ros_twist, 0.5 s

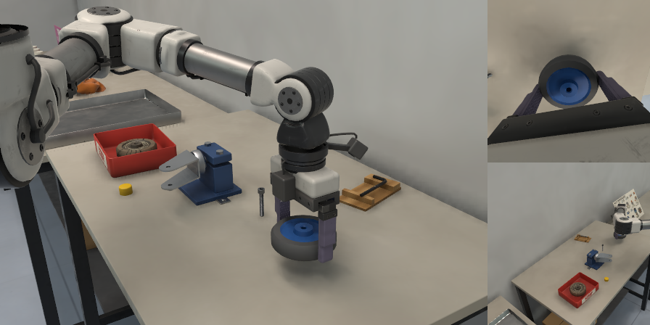R 626 -92 63, 1 0 -100, -18 -98 0, 100. Base. Camera 139 -566 473, 57 72 -39, 77 -63 -4

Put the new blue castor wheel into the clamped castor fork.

twist: {linear: {x: -0.138, y: 0.231, z: 0.012}, angular: {x: 0.00, y: 0.00, z: 0.00}}
gripper: {position: 0.090}
cmd_vel: {linear: {x: 0.000, y: 0.000}, angular: {z: 0.000}}
